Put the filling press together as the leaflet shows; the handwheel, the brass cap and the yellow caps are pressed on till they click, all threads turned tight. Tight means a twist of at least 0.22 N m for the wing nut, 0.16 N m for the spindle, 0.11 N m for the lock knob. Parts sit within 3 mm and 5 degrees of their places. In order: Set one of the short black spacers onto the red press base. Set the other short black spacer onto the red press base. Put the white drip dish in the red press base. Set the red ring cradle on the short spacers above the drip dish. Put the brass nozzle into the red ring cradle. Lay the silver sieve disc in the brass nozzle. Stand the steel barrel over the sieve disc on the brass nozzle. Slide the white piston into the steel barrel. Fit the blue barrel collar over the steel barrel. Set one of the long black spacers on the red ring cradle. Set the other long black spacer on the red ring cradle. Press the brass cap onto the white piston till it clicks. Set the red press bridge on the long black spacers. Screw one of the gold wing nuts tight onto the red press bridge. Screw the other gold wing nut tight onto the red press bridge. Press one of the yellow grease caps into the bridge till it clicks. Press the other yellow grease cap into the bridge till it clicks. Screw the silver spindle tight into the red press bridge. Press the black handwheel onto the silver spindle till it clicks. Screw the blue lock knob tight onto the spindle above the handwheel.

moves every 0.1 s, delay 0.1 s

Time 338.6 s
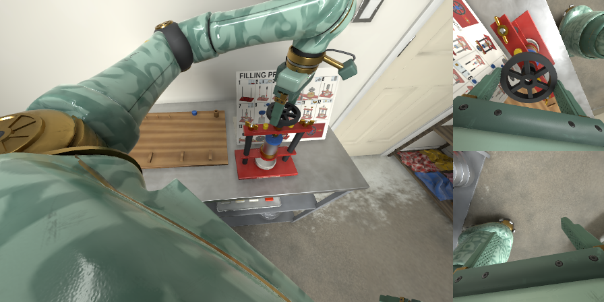C555 R626665215499600499576500435110e602572159 L536576335500600501435501424089e467539349 E540555

L499505500
L499505499
L500504499
L500505500
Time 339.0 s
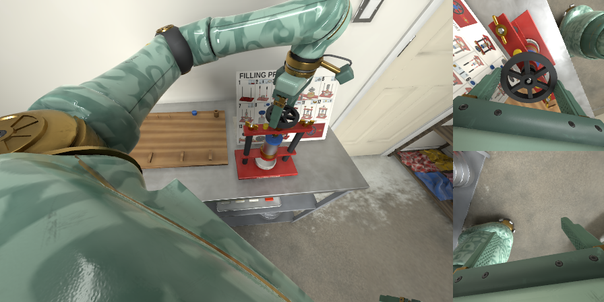C555 R626665215499600499576500435110e602572159 L536578335500600501435501424089e467541349 E540555

L499505500
L499504500
L500503500
hold
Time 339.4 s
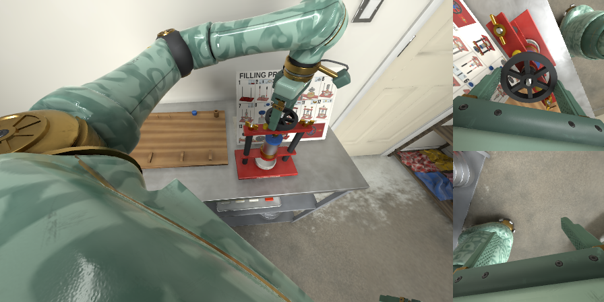C555 R626665215499600499576500435110e602572159 L536580335500600501435500424089e467542349 E540555

hold
L499504500
L499507500
L499511500500500501500
L499513500
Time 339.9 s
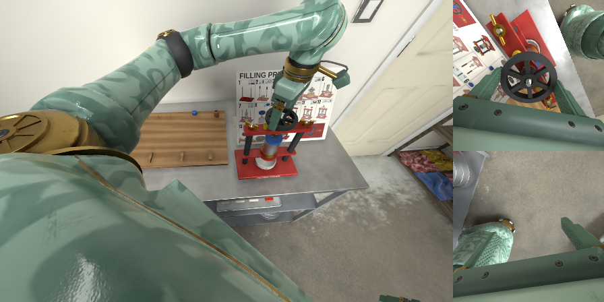C555 R626665215499600499576500435110e603572159 L536581335500600501435501424089e467543349 E540555

L499513500
hold
hold
hold
